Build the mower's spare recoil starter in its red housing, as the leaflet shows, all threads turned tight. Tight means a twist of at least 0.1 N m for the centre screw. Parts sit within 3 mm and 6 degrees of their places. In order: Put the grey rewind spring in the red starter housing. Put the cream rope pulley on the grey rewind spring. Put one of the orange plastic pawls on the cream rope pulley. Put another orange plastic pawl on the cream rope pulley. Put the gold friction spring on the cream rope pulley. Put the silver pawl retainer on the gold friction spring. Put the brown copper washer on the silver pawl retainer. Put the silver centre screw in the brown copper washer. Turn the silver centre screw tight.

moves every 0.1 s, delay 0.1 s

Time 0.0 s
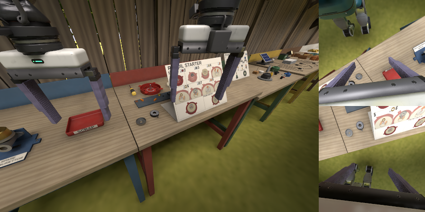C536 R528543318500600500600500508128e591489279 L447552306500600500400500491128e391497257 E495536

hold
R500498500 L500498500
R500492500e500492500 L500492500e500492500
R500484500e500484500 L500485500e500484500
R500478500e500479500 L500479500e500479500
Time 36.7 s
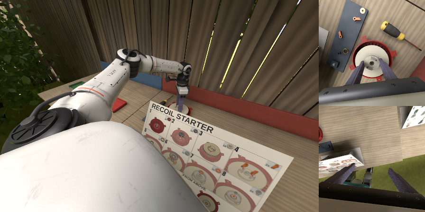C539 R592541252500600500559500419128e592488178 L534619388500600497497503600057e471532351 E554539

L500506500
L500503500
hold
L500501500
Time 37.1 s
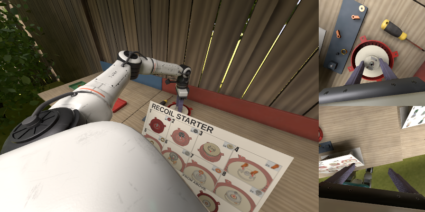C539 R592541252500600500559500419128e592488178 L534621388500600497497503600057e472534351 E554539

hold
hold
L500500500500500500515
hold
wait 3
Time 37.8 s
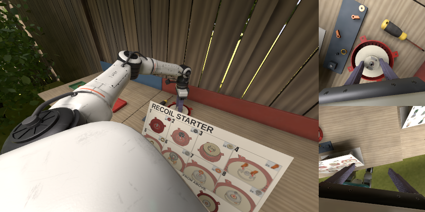C539 R592541252500600500559500419128e592488178 L534621388500600497497503600071e472534351 E554539

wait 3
L500499499
L500496500
L500490500
L500485500
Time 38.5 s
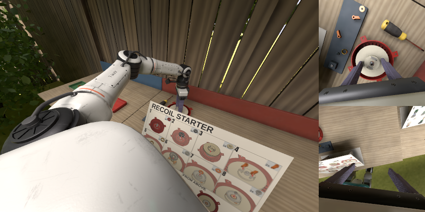C539 R592541252500600500559500419128e592488178 L533620388500600497497503600072e472534351 E554539

L497480499500501500500
L493477498500502500469
L485479497500504500500
L475485494500506500500
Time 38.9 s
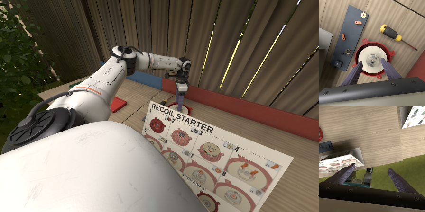C539 R592541252500600500559500419128e592488178 L531611387500600497499503600072e468530351 E554539

L464494492500509501500
L456501490500511501500e455500497
L452504489500511501500e452503494
L451505488500511501500
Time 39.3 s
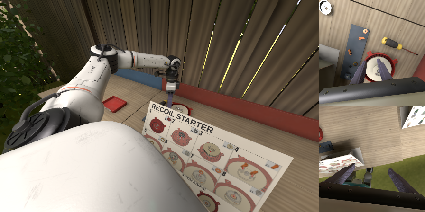C539 R592542252500600500559500419128e592489178 L514609383499600498514502599041e452529351 E554539

L454508489500511501500
L459511490500510501500
L469514493500508501500
L479516495500505501500
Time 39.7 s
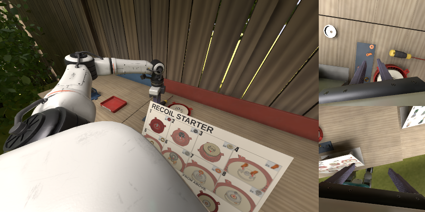C539 R592542252500600500559500419128e592488178 L495613379499600499529501596041e432534346 E554539

L488515497500503501500
L495511499
L498506500
hold
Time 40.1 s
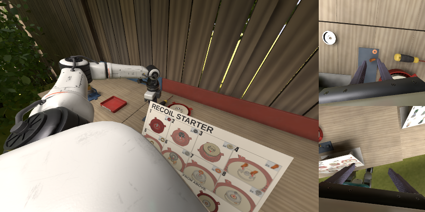C539 R592542252500600500559500419128e592488178 L491619378498600500533501594041e427537344 E554539

hold
L501500500
hold
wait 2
L500503500
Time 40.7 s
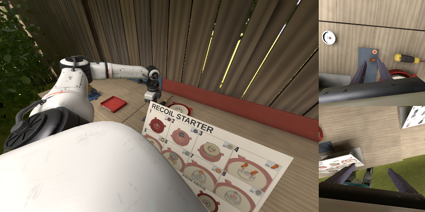C539 R592542252500600500559500419128e592488178 L491619378498600500533501594041e427537344 E554539

L501507501
L501510501
L501512501
L500513501
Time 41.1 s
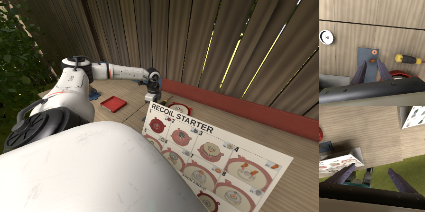C539 R592542252500600500559500419128e592488178 L491622378498600499533501594041e428537344 E554539

L500511500
L500507500
L500504500
hold
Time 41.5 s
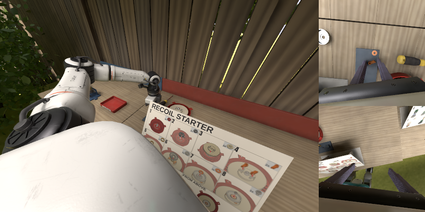C539 R592542252500600500559500419128e592488178 L491627378498600500533501594041e429537345 E554539

hold
L500500500500499500485
hold
hold
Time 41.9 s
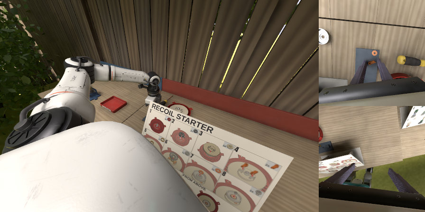C539 R592542252500600500559500419128e592488178 L491627378498600500532501595041e429537345 E554539

hold
hold
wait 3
L500498500
L500495500
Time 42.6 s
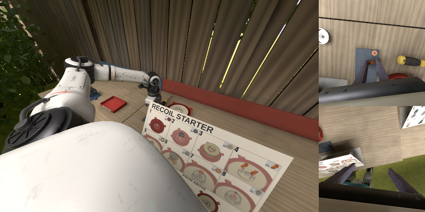C539 R592542252500600500559500419128e592488178 L491627378498600500532501595029e429537345 E554539

L500491500
L501486500
L503479500500501500500
L506475501
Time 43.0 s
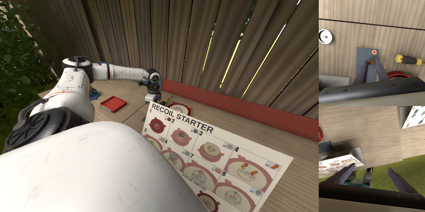C539 R592542252500600500559500419128e592488178 L492622378498600500532501595029e428537345 E554539

L513476503500503500500
L522480504499506500500
L533487505499508500500
L540495506500510500500
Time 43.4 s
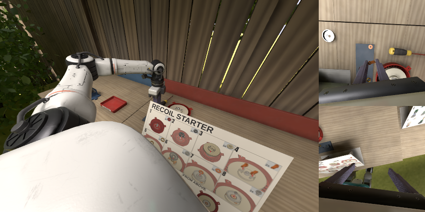C539 R592542252500600500559500419128e592488178 L499612379498600499538502592029e432535346 E554539

L545499507501511500500
L548501508501511500500
L548502508500512500500
L546502508500512499500
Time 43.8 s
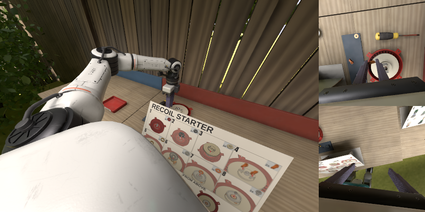C539 R592542252500600500559500419128e592488178 L519612383497600499553502585029e452531351 E554539

L540504506500510499500
L532506505500507499500
L522507504501505499500
L513508502501503499500
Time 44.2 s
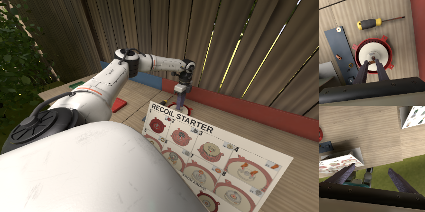C539 R592542252500600500559500419128e592488178 L535614385497600499564503576029e471532351 E554539

L506506501
L502503501
hold
hold
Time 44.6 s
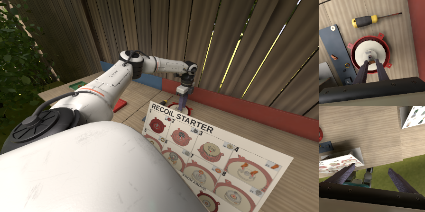C539 R592542252500600500559500419128e592488178 L538616386498600500566502575029e474533351 E554539

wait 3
L499501500500501500500
hold
L500502499
L500503499
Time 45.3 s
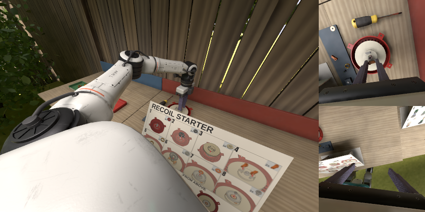C539 R592542252500600500559500419128e592488178 L538616386498600500567502575029e474533351 E554539

L500505499
L500505500
L500505500
L500504500
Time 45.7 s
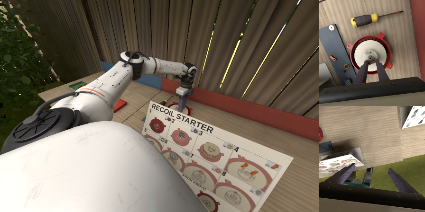C539 R592542252500600500559500419128e592488178 L538618385498600500567502575029e474534351 E554539

L500503500
hold
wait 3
L500501500500501500510
L500501500500501500508
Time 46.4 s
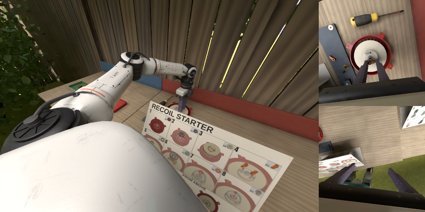C539 R592542252500600500559500419128e592488178 L538619385498600500567501575029e474535351 E554539

hold
L500501500
hold
hold
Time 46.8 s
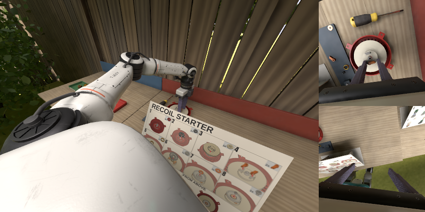C539 R592542252500600500559500419128e592488178 L538619385498600500567501574037e474535351 E554539

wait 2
L500498500
L500496500
L500491500
L499486500
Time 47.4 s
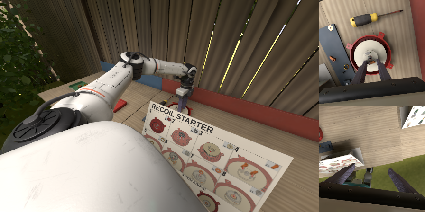C539 R592542252500600500559500419128e592488178 L538619385498600500567501574037e474534351 E554539

L496482497500503500500
L492481493499507500504
L484484488499513500500
L476490482500519501500
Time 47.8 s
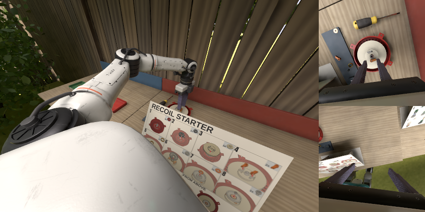C539 R592542252500600500559500419128e592488178 L536611384498600499571502571037e471531351 E554539

L468497476500525500500
L463502473499529500500
L461504472498530500500
L462505471498530500500e459504493
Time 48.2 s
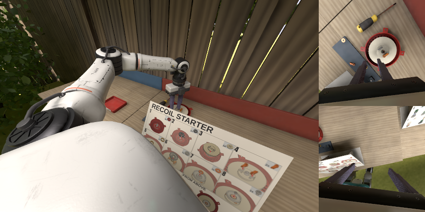C539 R592542252500600500559500419128e592488178 L523609374498600500591501541041e453531351 E554539

L464508472499529501500
L468511475499526501500
L475515481499519501500
L482516487499513500500
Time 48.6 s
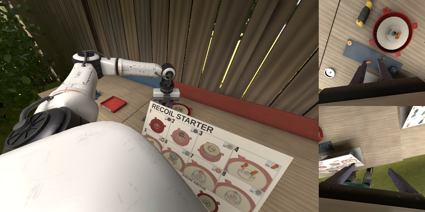C539 R592542252500600500559500419128e592488178 L507612362498600500600502498041e435534348 E554539

L490514493499507500500
L496511498499503500500
L499506500
L501502500
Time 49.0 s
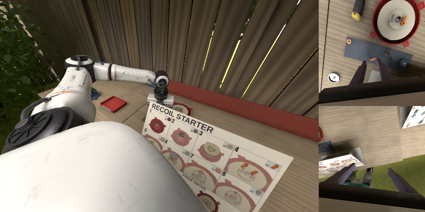C539 R592542252500600500559500419128e592488178 L502619358498600500599502484041e430537346 E554539

hold
hold
hold
L500502501
L501504501
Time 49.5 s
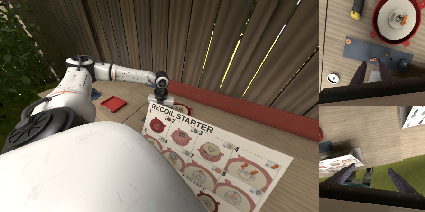C539 R592542252500600500559500419128e592488178 L502619358498600499599502484041e431537346 E554539

L502507500
L502510500
L501511501500501500500
L501511501
